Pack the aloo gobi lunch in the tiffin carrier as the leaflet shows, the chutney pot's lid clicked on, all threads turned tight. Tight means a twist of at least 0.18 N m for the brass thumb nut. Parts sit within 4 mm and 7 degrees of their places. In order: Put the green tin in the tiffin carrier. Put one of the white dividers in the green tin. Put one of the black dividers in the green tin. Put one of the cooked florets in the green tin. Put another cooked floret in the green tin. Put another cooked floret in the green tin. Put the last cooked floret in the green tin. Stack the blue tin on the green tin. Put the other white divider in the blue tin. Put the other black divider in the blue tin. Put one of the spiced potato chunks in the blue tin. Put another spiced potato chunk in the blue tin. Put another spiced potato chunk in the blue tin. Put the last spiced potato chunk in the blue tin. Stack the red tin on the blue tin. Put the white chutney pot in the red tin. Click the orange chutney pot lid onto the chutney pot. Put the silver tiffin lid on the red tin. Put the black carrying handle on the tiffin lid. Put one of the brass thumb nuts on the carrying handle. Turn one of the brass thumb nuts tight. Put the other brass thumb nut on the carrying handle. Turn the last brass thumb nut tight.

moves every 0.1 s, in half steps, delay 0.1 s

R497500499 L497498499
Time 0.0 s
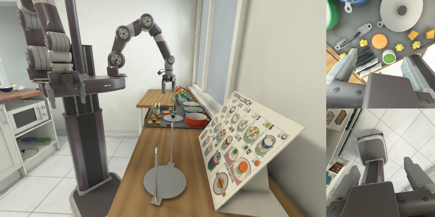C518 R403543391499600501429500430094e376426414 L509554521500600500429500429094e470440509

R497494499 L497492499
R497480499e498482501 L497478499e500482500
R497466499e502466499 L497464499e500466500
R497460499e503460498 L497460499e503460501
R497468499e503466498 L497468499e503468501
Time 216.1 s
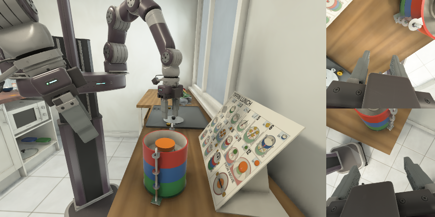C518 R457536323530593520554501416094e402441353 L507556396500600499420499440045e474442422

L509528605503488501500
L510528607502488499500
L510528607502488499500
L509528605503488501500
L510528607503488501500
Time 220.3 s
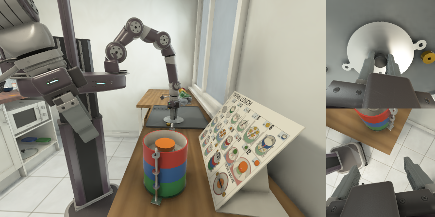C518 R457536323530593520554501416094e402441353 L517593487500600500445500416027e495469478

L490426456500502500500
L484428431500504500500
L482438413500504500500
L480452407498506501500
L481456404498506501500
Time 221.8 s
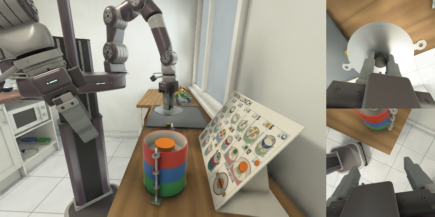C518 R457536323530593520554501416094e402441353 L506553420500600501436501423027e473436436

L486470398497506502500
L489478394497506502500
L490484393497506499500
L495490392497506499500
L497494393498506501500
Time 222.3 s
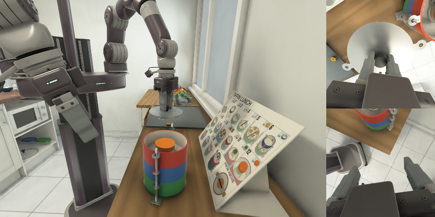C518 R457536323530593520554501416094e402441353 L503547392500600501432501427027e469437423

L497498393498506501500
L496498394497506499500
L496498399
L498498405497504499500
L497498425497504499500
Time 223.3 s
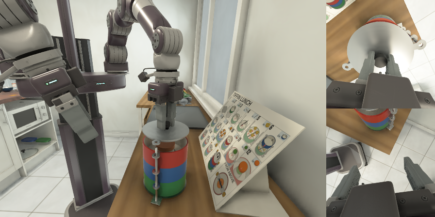C518 R457536323530593520554501416094e402441353 L503547351500600500427500432027e470452401

hold
hold
hold
L499498503
hold
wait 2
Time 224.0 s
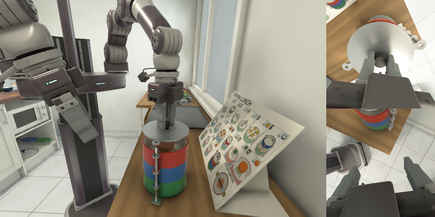C518 R457536323530593520554501416094e402441353 L503547351500600500427500432027e470453400

L498510501
L498522501
L499522503
L499516503
L497516502
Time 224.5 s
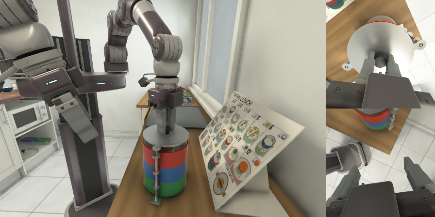C518 R457536323530593520554501416094e402441353 L503551351500600500427500432027e470455400

L497516502
L499516503500502500500
L499514503
hold
L498500501
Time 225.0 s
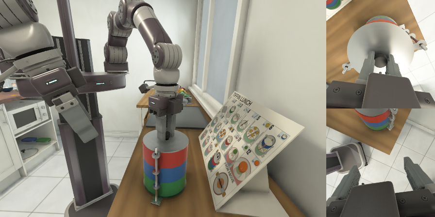C518 R457536323530593520554501416094e402441353 L503556351500600500426500432027e471458399

hold
hold
L497498502500500500511
hold
L499498503
hold
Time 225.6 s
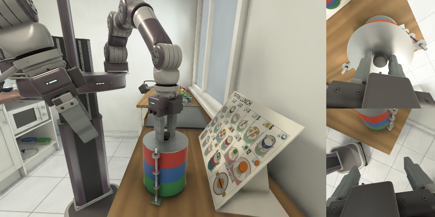C518 R457536323530593520554501416094e402441353 L503556351500600500426500432038e471458398

L499482503
L498454504
L500432517
L501422540500504500500
L504434567500508500490
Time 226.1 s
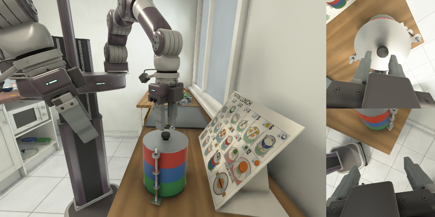C518 R457536323530593521554501416094e402441353 L503545353500600500426500433038e470452401

L508468591500510500500
L510494604501512502500
L511510609503512501500
L511518609503512501500
L510518607503514501500
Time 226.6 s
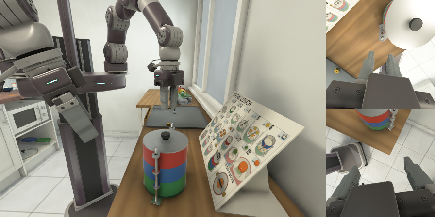C518 R457536323530593520554501416094e402441353 L506541379500600499419500441028e469438416

L509518605502512499500
L509518610502512499500
L508518608503512501500
L510518607503512501500
L511520609502512499500
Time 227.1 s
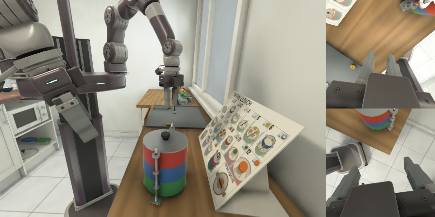C518 R457536323530593520554501416094e402441353 L509546407500600499413500451028e471434430

L510520607502512499500
L509518605502514499500
L508518608503514501500
L508518608503512501500
L510518607502512499500
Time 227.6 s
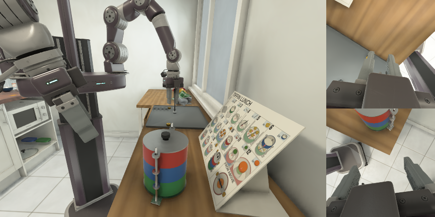C518 R457536323530593520554501416094e402441353 L512551436499600499408499462028e475434444

L509518605502512499500
L510518607503512498500
L508518608503512498500
L509518605503512501500
L509518605503512501500
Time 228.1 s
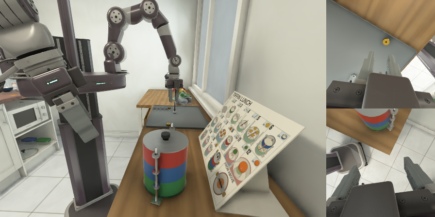C518 R457536323530593520554501416094e402441353 L515557465500600498404499472028e480438460

L508518608503512498500
L508518608503512498500
L510518607503512501500
L508518608503514501500
L509518605503514498500
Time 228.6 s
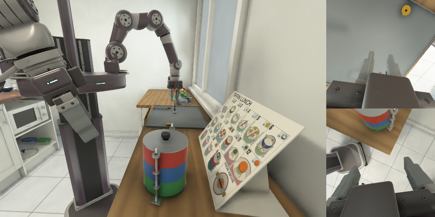C518 R457536323530593520554501416094e402441353 L518562493499600498401499484028e484445477

L508518608503512498500
L508518608502512499500
L507518606503512501500
L509518605503512501500
L509518605502512499500
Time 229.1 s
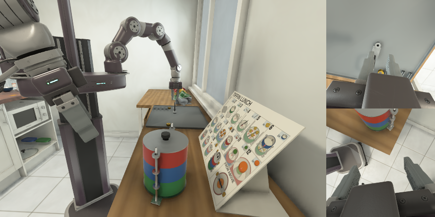C518 R457536323530593520554501416094e402441353 L521568522499600499400499495028e486455493

L509518603503512498500
L506514588503510498500
L503510561502508499500
L500506536
hold
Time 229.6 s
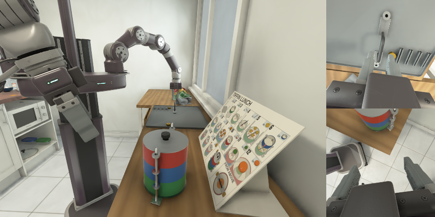C518 R457536324530593520554501416094e402441353 L523572544500600499400500505028e486468506

L498498504
L498498501
hold
L497512499
L497534499
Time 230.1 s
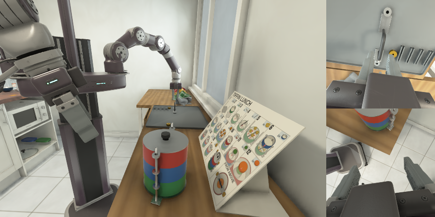C518 R457536323530593520554501416094e402441353 L523572545500600499400500505028e486469507

L496548498
L496548498
L497538499502502499500
L497528499
L497516499
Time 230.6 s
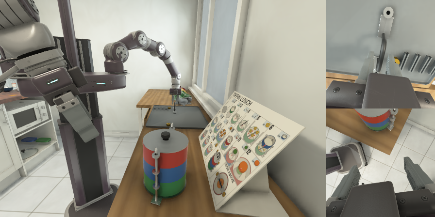C518 R457536323530593520554501416094e402441353 L523584545500600500400500506028e488478509

hold
hold
L497498499500500500472
hold
hold
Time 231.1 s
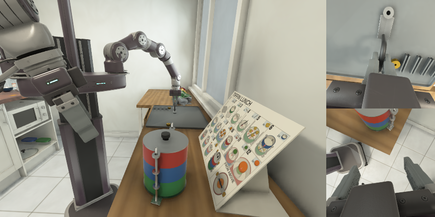C518 R457536323530593520554501416094e402441353 L523586545500600500400500506009e488480509

hold
L498494497
L497476485
L494456466
L487452434500502500500
L483460407498504501500
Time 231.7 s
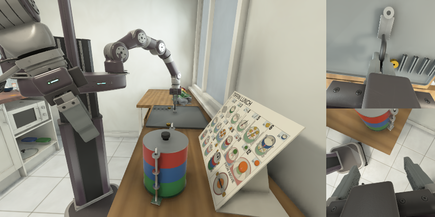C518 R457536324530593520554501416094e402441353 L523581541500600500400500506009e488474506

L483464396498504501500
L483464393498504501500
L484466395498504501500
L483466396498504501500
L481466397497504499500
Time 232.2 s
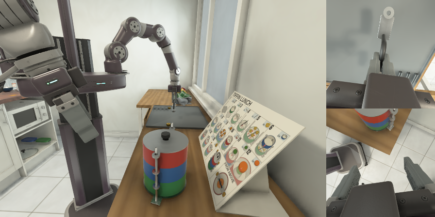C518 R457536323530593520554501416094e402441353 L519572514500600501400500509009e487456491

L481466397496504501500
L481464394497504502500
L483464393498504501500
L483466396498504501500
L483466396497504499500
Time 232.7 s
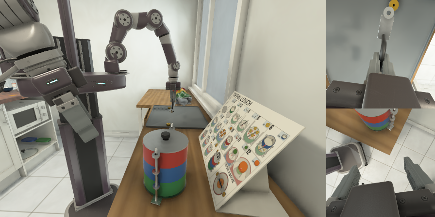C518 R457536323530593520554501416094e402441353 L515563485500600501401500513009e484443473

L481466394497504499500
L481466394498504501500
L483466396498504501500
L483466396496504501500
L483464393496504501500
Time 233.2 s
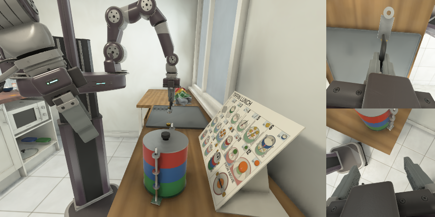C518 R457536323530593520554501416094e402441353 L511554457500600502401500516009e477435456

L483464396498504501500
L483466396498504501500
L483466393
L483466393496504501500
L484466395
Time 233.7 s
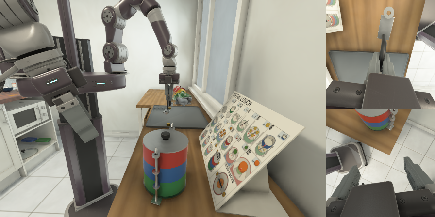C518 R457536323530593520554501416094e402441353 L506545428500600501402500519009e470430442

L484470395498504501500
L487474392498506501500
L490480389
L492486389497504499500
L495492390497504499500
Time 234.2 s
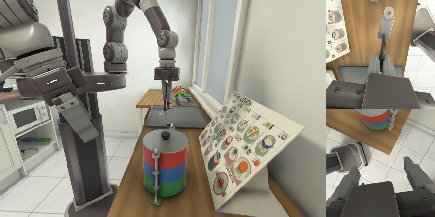C518 R457536323530593520554501416094e402441353 L503538399500600501403500523009e466430429

L497494389497504499500
L497496389497504499500
L496498391498504501500
L496498394498504501500
L498498397497504499500
